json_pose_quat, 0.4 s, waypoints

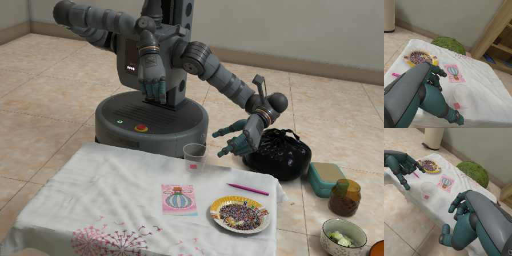R 321 209 146, -12 22 -97, 87 50 0, 15, tips 17 26 107, 17 68 108, 6 44 74, -10 41 66, -22 39 59. L 355 406 84, 43 -75 -51, -87 -50 0, 66, tips 15 9 124, 15 -100 125, 6 -44 75, -10 -40 66, -21 -39 61. Camera 1300 714 620, -83 -34 -45, -43 90 9
{"right": {"position": [0.321, 0.209, 0.146], "rotation": [0.108, -0.497, -0.859, -0.064], "gripper": 0.015, "thumb": [0.017, 0.026, 0.107], "index": [0.017, 0.068, 0.108], "middle": [0.006, 0.044, 0.074], "ring": [-0.010, 0.041, 0.066], "little": [-0.022, 0.039, 0.059]}, "left": {"position": [0.355, 0.406, 0.084], "rotation": [0.247, 0.751, -0.435, 0.430], "gripper": 0.066, "thumb": [0.015, 0.009, 0.124], "index": [0.015, -0.100, 0.125], "middle": [0.006, -0.044, 0.075], "ring": [-0.010, -0.040, 0.066], "little": [-0.021, -0.039, 0.061]}}

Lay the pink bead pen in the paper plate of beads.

{"right": {"rotation": [0.111, -0.496, -0.859, -0.067], "little": [-0.021, 0.039, 0.059]}, "left": {"position": [0.362, 0.423, 0.078], "rotation": [0.214, 0.766, -0.478, 0.372], "gripper": 0.037, "thumb": [0.015, -0.010, 0.114], "index": [0.015, -0.077, 0.108], "ring": [-0.010, -0.040, 0.067], "little": [-0.021, -0.039, 0.059]}}
